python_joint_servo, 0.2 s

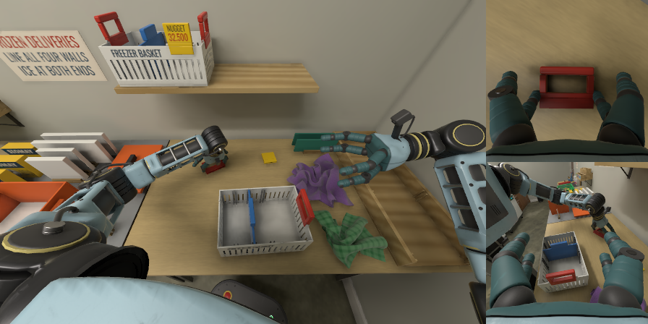R joints 47 36 -27 91 124 -92 37, 447 -85 290, -31 91 -27, 95 28 -13, 108, tips 19 -62 131, 19 62 131, -19 62 131, -19 -62 132. L joints 40 47 -49 98 -146 93 -3, 534 323 27, 27 32 -91, 77 -64 1, 112, tips 19 77 126, 19 -77 126, -19 -50 133, -19 50 133. Torso joints 692. Base. Head 20 48. Camera 128 27 570, 62 23 -75, 35 -94 0
right.servo_j([0.815, 0.620, -0.469, 1.593, 2.169, -1.599, 0.651])
right.gripper.move(0.108)
right.move_thumb(0.019, -0.062, 0.131)
right.move_index(0.019, 0.062, 0.131)
right.move_middle(-0.019, 0.062, 0.131)
right.move_ring(-0.019, -0.062, 0.132)
left.servo_j([0.705, 0.816, -0.848, 1.710, -2.545, 1.626, -0.061])
left.gripper.move(0.112)
left.move_thumb(0.019, 0.077, 0.126)
left.move_index(0.019, -0.077, 0.126)
left.move_middle(-0.019, -0.050, 0.133)
left.move_ring(-0.019, 0.050, 0.133)
torso.move(0.692)
base.move(0.000, 0.000, 0.000)
head.move(0.355, 0.840)

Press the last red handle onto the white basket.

right.servo_j([0.805, 0.575, -0.512, 1.606, 2.131, -1.564, 0.656])
right.move_index(0.019, 0.062, 0.132)
right.move_ring(-0.019, -0.062, 0.131)
left.servo_j([0.675, 0.920, -0.771, 1.791, -2.367, 1.519, -0.233])
left.move_index(0.019, -0.077, 0.125)
left.move_middle(-0.019, -0.023, 0.133)
left.move_ring(-0.019, 0.023, 0.133)
head.move(0.355, 0.841)
